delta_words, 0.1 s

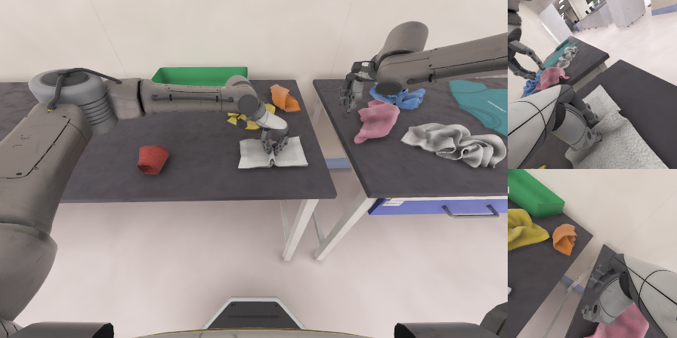R 317 348 595, 0 100 0, -1 0 100, 34, tips 14 26 134, 24 76 136, 7 76 135, -11 76 132. L 71 458 485, 1 100 0, -100 1 -2, 5, tips 16 -34 135, 25 -54 136, 6 -56 137, -11 -51 131. Base. Head 0 49. Camera 480, 0 75 66, 100 0 0

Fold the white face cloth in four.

R right 0 close 1t500500500i500500500m500500500r500499500 L left 1 down 5 tipaway 0 close 5t507452476i493526486m499517491r500505498 B500500500 E500500
